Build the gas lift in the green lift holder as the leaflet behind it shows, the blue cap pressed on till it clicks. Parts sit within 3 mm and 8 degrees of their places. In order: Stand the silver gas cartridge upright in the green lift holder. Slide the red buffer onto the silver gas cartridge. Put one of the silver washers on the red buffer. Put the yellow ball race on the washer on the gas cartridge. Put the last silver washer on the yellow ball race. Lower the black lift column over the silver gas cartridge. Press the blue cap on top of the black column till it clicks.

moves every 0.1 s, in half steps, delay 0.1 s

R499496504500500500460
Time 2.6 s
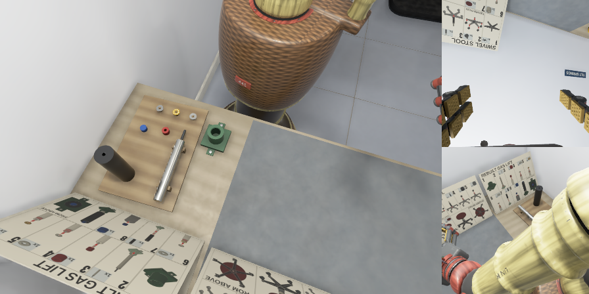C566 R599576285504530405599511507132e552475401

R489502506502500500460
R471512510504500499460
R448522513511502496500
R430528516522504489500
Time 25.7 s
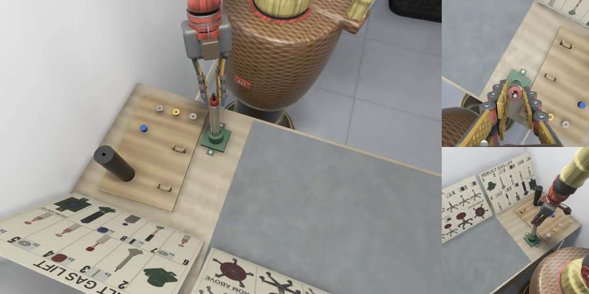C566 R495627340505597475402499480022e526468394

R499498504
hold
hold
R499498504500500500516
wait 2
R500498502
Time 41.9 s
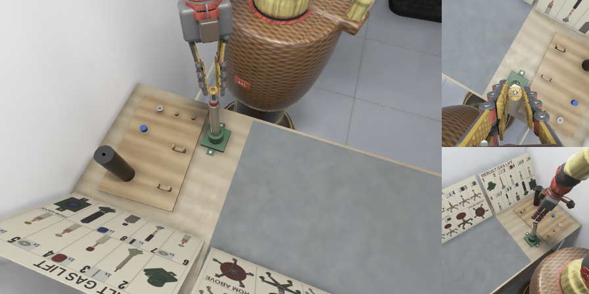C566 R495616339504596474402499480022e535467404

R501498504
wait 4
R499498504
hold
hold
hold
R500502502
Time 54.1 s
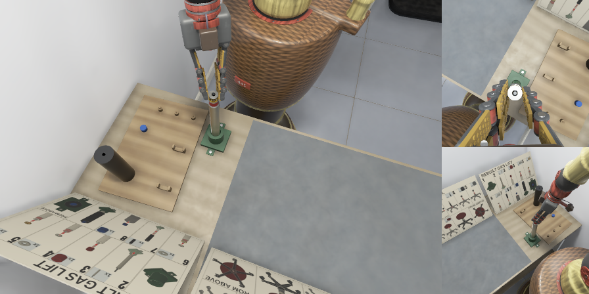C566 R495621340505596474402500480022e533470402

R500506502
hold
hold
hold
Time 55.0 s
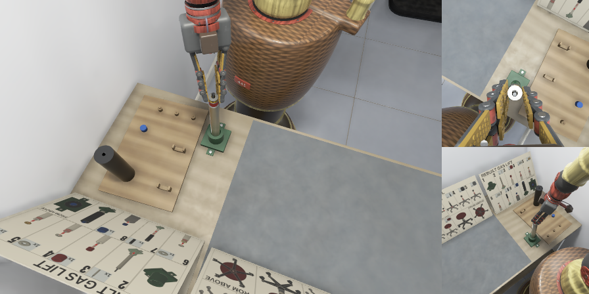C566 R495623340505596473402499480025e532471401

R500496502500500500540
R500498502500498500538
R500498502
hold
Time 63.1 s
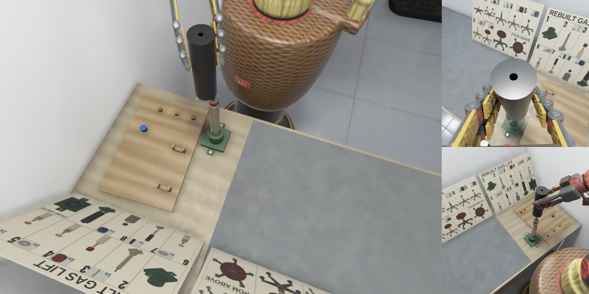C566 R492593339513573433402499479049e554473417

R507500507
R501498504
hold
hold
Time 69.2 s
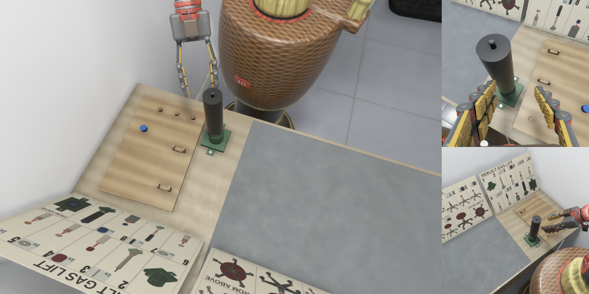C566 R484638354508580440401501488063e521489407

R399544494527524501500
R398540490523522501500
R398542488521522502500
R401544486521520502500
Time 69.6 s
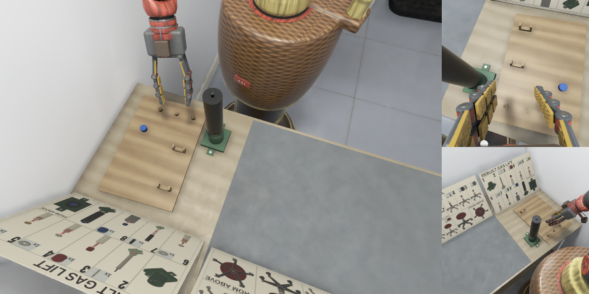C566 R464648353500589455400503505063e506492399

R403548485521520502500
R409556486521518502500
R418564488518518500500
R437562492513514502500
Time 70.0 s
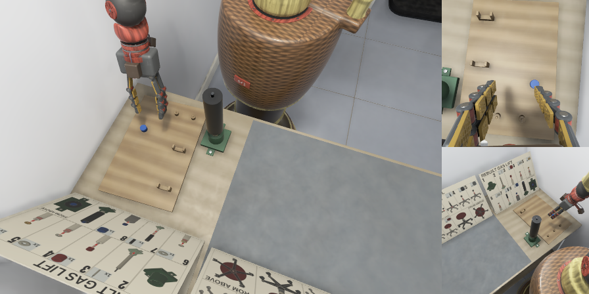C566 R444658350495595468402501518063e488498389

R460552496507508503500
R484532501
R498512502
hold
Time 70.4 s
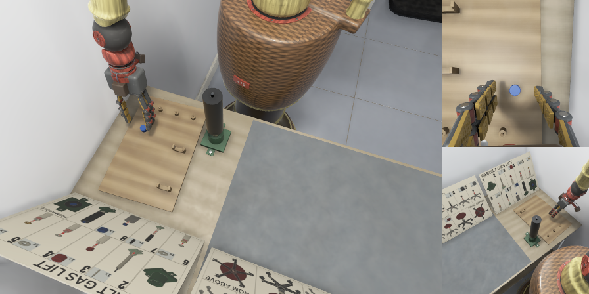C566 R434669349494596474403500524063e477506383

R502498500
hold
R502502500500500500475
R502516500e486518491
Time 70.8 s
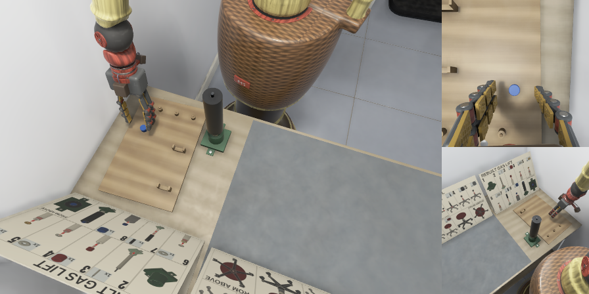C566 R434670349493596474403500524063e477507383

R504532499e479532488
R504536499
R502526500
R502512502
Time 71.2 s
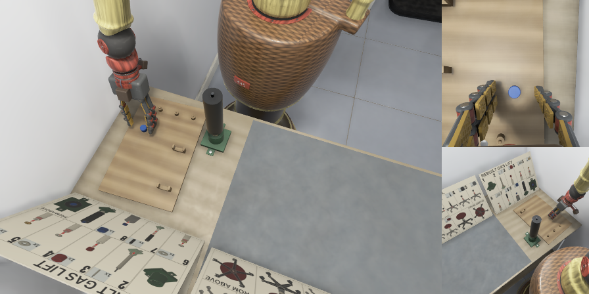C566 R434676348493596474403500524063e475512382

hold
hold
R502496500
hold
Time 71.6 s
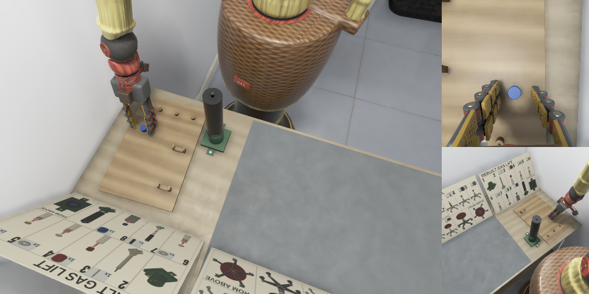C566 R434677349493596474403500524047e475514382

hold
hold
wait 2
R504496499
R506496499
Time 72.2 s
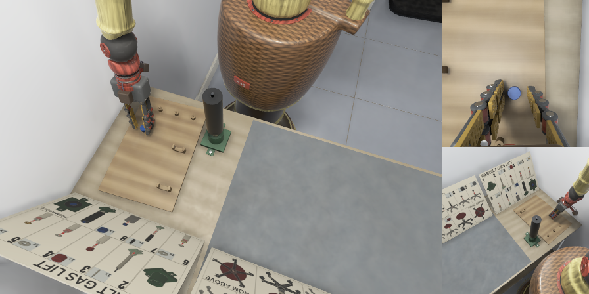C566 R434677348493596474403500524038e475514382

hold
hold
hold
R502498500500500500462
hold
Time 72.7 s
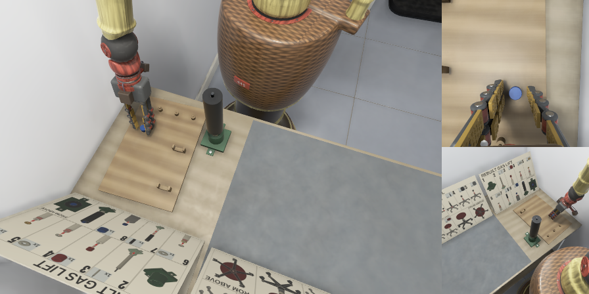C566 R435677348493596474403500524038e475514382

hold
R502496502
hold
hold
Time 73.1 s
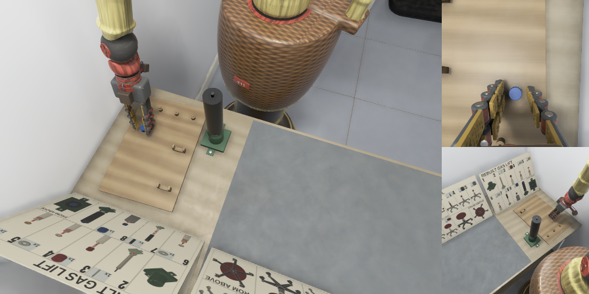C566 R435677348493596474403500524034e475514382

hold
hold
hold
hold
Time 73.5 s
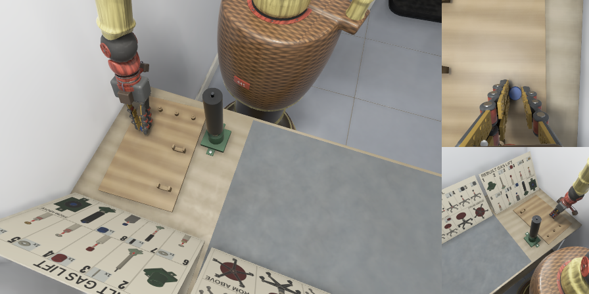C566 R435677348493596474403500524021e475514382

R502496500
R502486500
R506470499
R518448496500498500500
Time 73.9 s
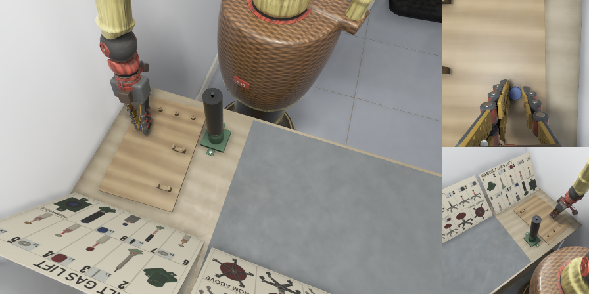C566 R435676348493596474403500524021e475513382

R533428491500496500500
R552414483500490500500
R563408479500486500500
R565406479500484500500
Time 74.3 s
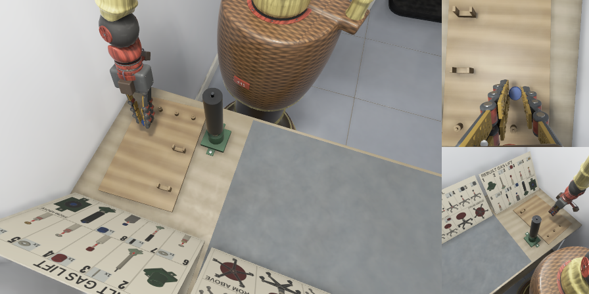C566 R442662346493596474402499520021e482501383

R560402482500484498500
R557400488500484498500
R554398493502482498500
R555398497502480498500
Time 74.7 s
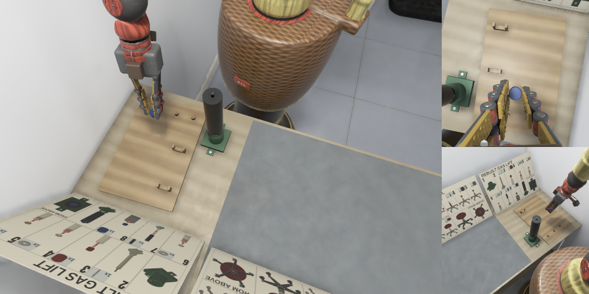C566 R454642343496596473400498510021e496485385

R555398501500480498500
R564404501500480498500
R572410502500480498500
R586428499502478498500
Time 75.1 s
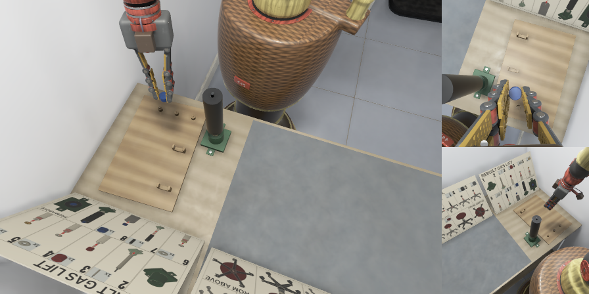C566 R466623342499596473400498496021e512471393

R597446496502478498500
R606468490500482498500
R603480487500486498500
R582492489499490496500e527490511
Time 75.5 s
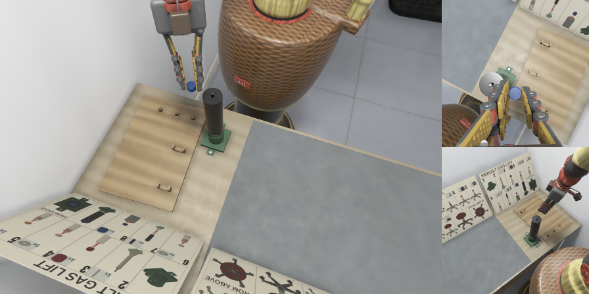C566 R485613341503597474401498483021e529464401

R550498494e510494500
R522502498e497498495
R506504501e495504497
Re495502497
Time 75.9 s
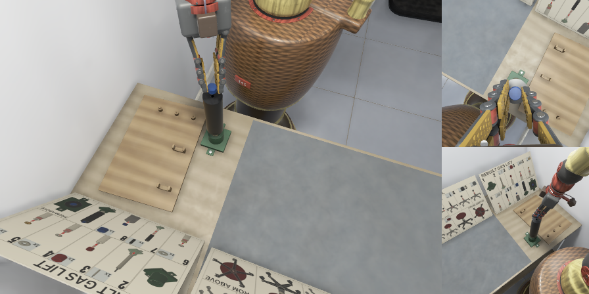C566 R494613339505596474402500480021e534463403

hold
hold
hold
hold
R497498505
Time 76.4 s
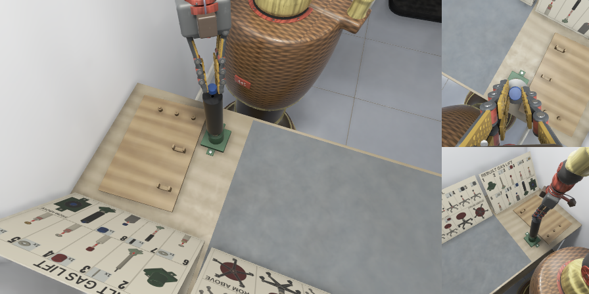C566 R495614339505596474402500480021e533463403

hold
hold
hold
R500502502
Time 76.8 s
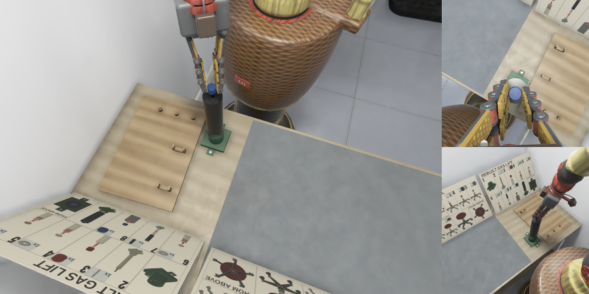C566 R494614340505596474402500480021e533463403

R500508502
R500510502
R500508502
R501506504
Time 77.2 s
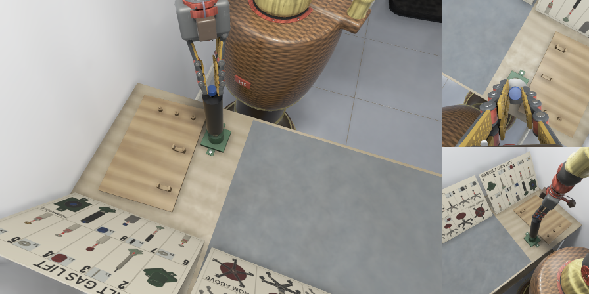C566 R494616340505596474402500480021e532464402

R501506504
R500506502
R502506502
R502506502
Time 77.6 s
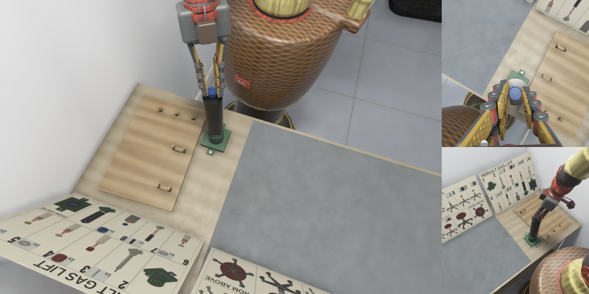C566 R494617340505596474402500480021e531464400

R502506502
R500506502
R501506504
R501508504
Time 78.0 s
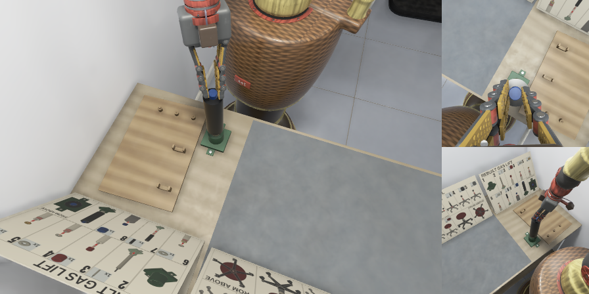C566 R495619339505596474402500480021e530465399

R501512504
R499514504
R501516504
hold
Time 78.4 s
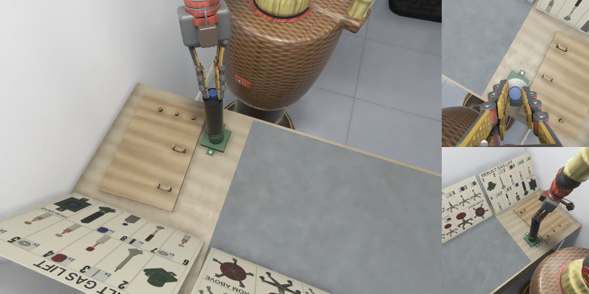C566 R494619340505596473402499480021e530465399

hold
hold
R503506504
R503502504
R503500504
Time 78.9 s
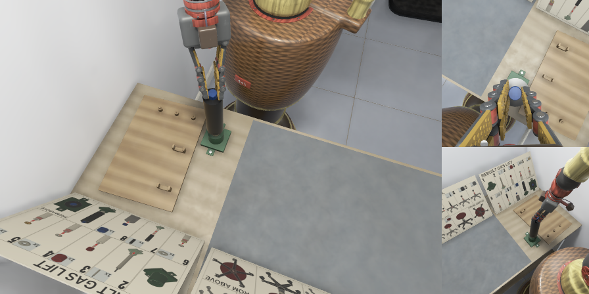C566 R494620340505596474402499480020e529466399

R503498504
R500496502
hold
hold
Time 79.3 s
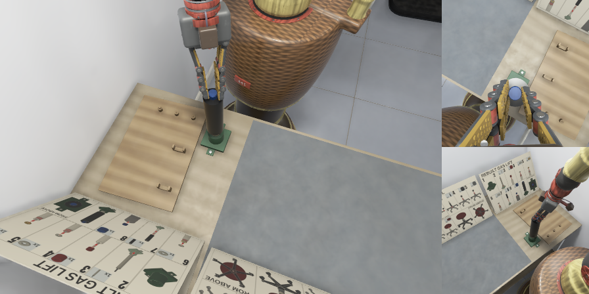C566 R495620339505596474402499480020e530466399

R501496504
hold
hold
R500496502500500500530
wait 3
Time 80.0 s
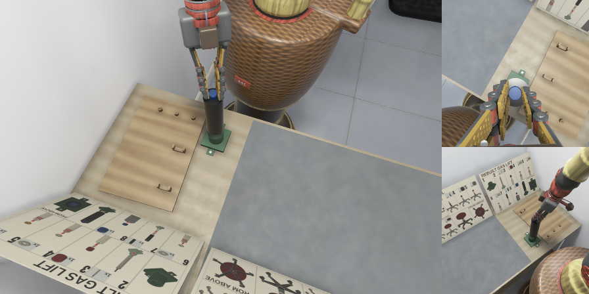C566 R495620339505596474402499480020e530465399

hold
R501496504
hold
hold
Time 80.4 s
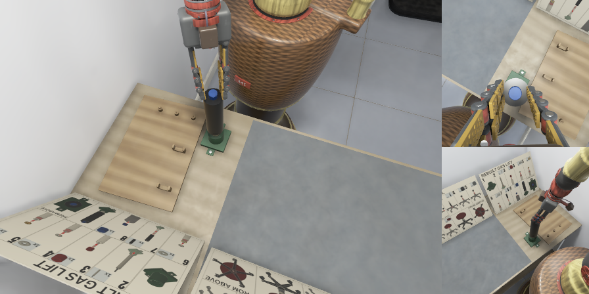C566 R495620339505596474402499480042e530465399

hold
hold
R501486504
R501464506
R510440520
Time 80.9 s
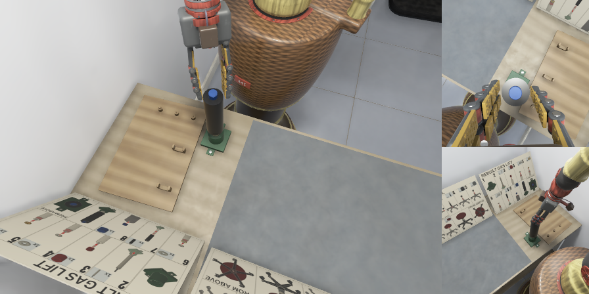C566 R495619340505596474402500480051e530465399

R527424541e578486584
R536428554e588494592
R532446548e574502575
R521468530e545504542
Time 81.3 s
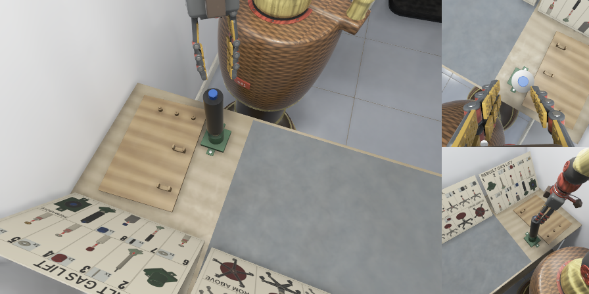C566 R499606346504596473402499480050e545462415

R507488513e518504517
R498496502e502502502
Re500500498
hold
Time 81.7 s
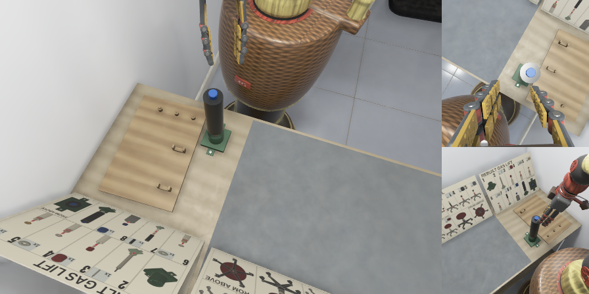C566 R502602350505596474402499480051e551463421

hold
hold
hold
hold
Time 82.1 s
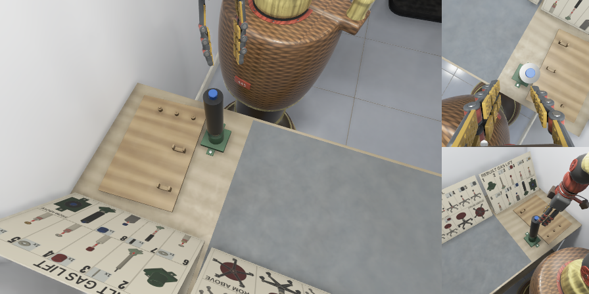C566 R502602350505596474402499480051e551463421

hold
hold
hold
hold
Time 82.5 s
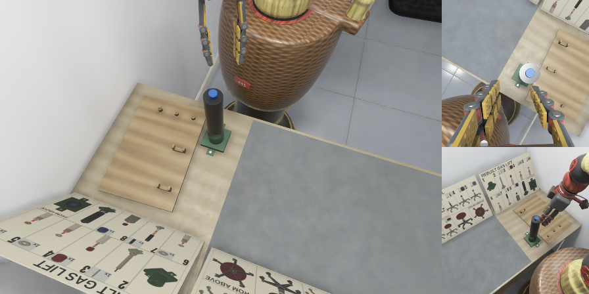C566 R502602350505596474402499480051e551463421

hold
hold
hold
hold
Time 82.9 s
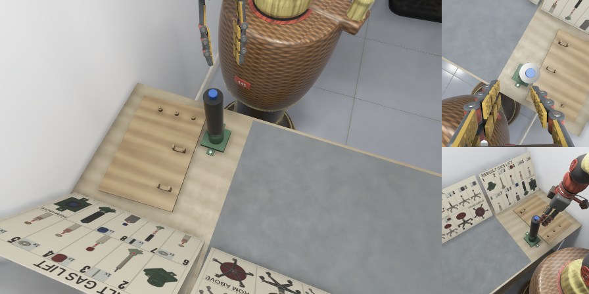C566 R502602350505596474402499480051e551463421

hold
hold
hold
hold
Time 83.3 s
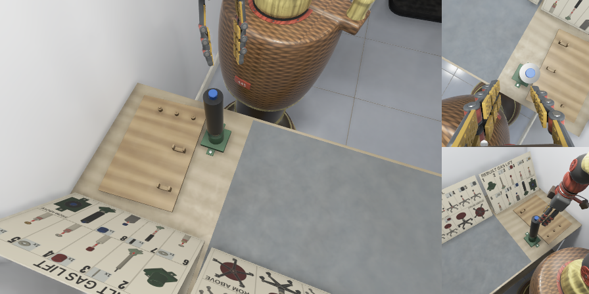C566 R502602350505596474402499480051e551463421

done
